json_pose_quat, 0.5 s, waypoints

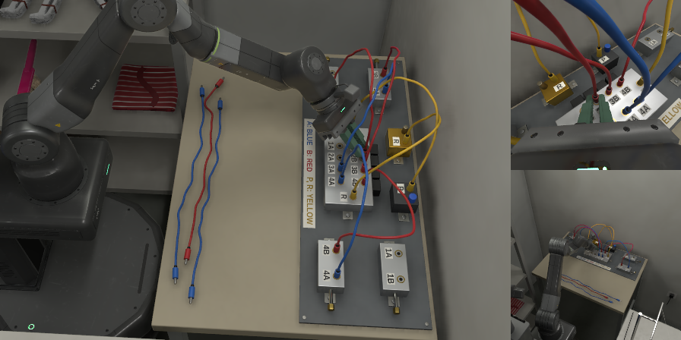R 776 15 865, 60 -39 -70, -54 -84 0, 10. Base. Camera 584 -811 1948, -3 57 -82, 100 5 0
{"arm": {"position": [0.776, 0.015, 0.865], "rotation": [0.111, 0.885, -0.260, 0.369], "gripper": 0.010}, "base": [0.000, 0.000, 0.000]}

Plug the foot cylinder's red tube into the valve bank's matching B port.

{"arm": {"position": [0.776, 0.015, 0.854], "rotation": [0.110, 0.886, -0.260, 0.367], "gripper": 0.000}}
